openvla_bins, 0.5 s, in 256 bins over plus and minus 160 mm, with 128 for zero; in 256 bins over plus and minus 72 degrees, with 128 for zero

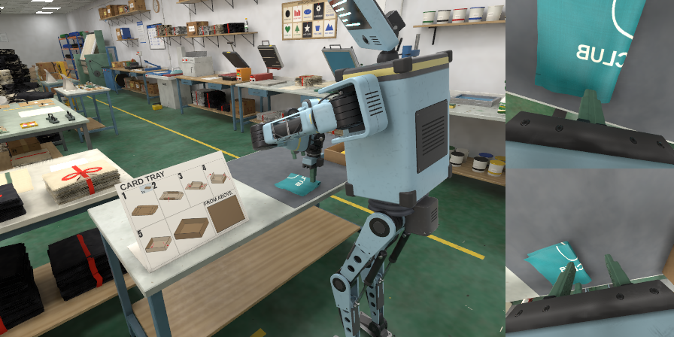R 236 -69 1567, 21 96 21, 76 -29 58, 54. L 284 52 1444, 4 93 37, 68 -30 67, 0. Base. Camera 1474, -5 -92 -40

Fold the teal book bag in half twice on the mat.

128 128 128 128 128 128 126 138 140 143 128 128 128 1 128 128 128
